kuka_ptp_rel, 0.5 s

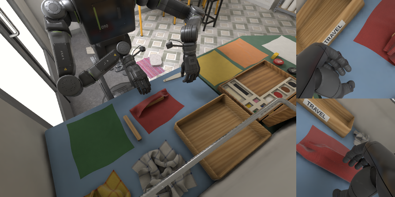R joints 55 19 -89 126 -3 -104 86, 388 9 63, 32 2 -95, 95 5 32, 58, tips 15 11 124, 21 83 125, 4 83 125, -13 84 122, -28 86 109. L joints 55 53 -53 114 55 -80 38, 462 215 92, -16 2 -99, -96 25 16, 18, tips 15 -30 124, 21 -63 125, 4 -63 125, -12 -63 122, -28 -66 109. Torso joints 266. Base. Camera 824 -219 663, -50 28 -82, 52 85 -2

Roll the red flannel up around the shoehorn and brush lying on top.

R: PTP_REL {A1 -2.16, A2 -0.13, A3 -4.54, A4 -3.47, A5 -8.44, A6 2.75, A7 2.61}
R: GRIP(57.6)
L: PTP_REL {A1 -3.12, A2 4.77, A3 1.18, A4 4.50, A5 -2.41, A6 4.17, A7 1.08}
L: GRIP(18.2)
